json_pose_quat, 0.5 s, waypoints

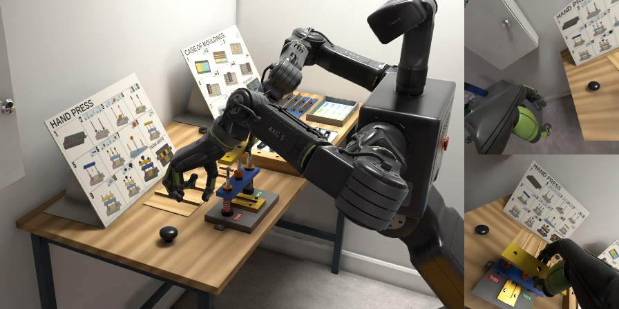R 402 74 188, 0 0 -100, 100 -1 0, 30, tips 15 25 124, 23 70 125, 7 70 125, -10 43 56, -22 42 51. L 348 418 235, 1 0 -100, -94 -34 -1, 36, tips 14 -21 124, 24 -72 125, 6 -72 126, -10 -40 66, -21 -39 60. Base. Camera -162 1338 828, 38 -82 -43, -90 -43 2
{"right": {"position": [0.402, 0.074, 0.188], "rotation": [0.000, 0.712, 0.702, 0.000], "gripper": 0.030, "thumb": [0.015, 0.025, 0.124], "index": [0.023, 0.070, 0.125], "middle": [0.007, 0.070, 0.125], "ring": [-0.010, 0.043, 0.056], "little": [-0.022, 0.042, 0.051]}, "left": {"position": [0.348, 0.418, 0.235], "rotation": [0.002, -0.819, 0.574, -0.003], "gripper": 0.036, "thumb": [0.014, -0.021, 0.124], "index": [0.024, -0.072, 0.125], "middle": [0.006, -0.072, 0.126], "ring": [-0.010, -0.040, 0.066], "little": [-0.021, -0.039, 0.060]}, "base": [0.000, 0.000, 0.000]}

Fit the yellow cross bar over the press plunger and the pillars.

{"right": {"position": [0.403, 0.069, 0.180], "rotation": [-0.003, 0.709, 0.705, 0.009], "gripper": 0.015, "thumb": [0.018, 0.053, 0.114], "index": [0.022, 0.056, 0.121], "middle": [0.006, 0.055, 0.120], "ring": [-0.010, 0.042, 0.056], "little": [-0.021, 0.041, 0.051]}, "left": {"rotation": [0.003, -0.819, 0.574, -0.003], "gripper": 0.035, "thumb": [0.015, -0.021, 0.124]}}
